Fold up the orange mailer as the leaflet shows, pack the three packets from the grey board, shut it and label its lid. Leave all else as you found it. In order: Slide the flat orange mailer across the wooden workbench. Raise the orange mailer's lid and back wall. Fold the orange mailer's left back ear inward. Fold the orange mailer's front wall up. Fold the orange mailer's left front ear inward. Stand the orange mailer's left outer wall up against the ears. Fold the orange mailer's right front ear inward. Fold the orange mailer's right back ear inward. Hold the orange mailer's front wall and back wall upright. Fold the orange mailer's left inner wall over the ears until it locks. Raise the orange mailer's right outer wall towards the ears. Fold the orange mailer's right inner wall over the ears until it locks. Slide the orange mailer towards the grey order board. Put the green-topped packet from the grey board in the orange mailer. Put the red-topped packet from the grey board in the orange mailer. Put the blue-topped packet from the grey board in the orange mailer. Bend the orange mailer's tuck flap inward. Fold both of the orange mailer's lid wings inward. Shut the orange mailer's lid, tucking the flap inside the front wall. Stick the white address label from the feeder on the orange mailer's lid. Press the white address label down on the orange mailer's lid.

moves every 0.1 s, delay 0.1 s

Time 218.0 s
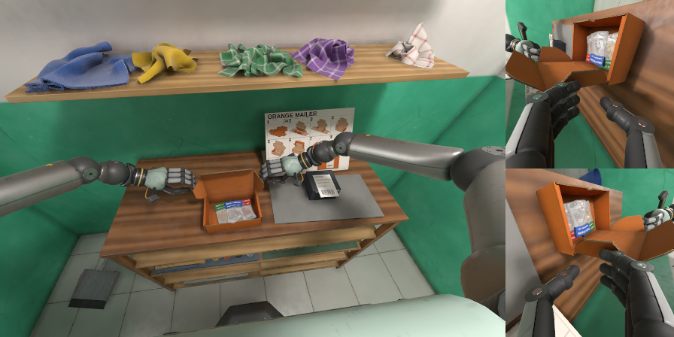C548 R513639369418557498443418498030t500475645i523522647m500523647r477523647e613565311 L441640359580557520444582486030t500525645i523478647m500477647r477477647e365560275 E493548

R486498497i500501500e492500507 L514499501i500499500
R494499499i500502500 L506499501i500498500
Ri500503500
Li500497500
Ri500503500 L501499498
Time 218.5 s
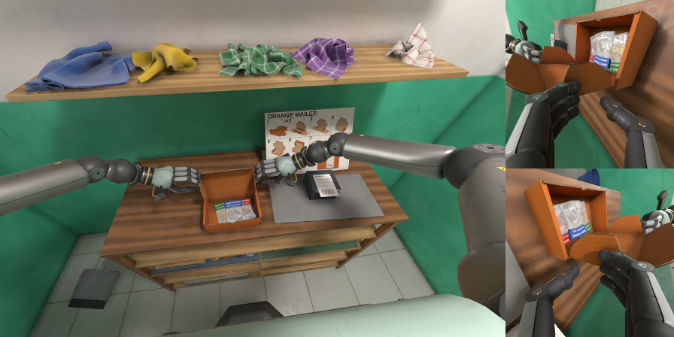C548 R509639369418557497443418498030t500475645i523521646m500523647r477523647e611565313 L445640360580557519444582486030t500525645i523478646m500477647r477477647e367560278 E493548

Ri500503501
Ri500504501 Li500496501
hold
hold
Ri500504501
Li500496501
hold
Ri500504501 Li500495502
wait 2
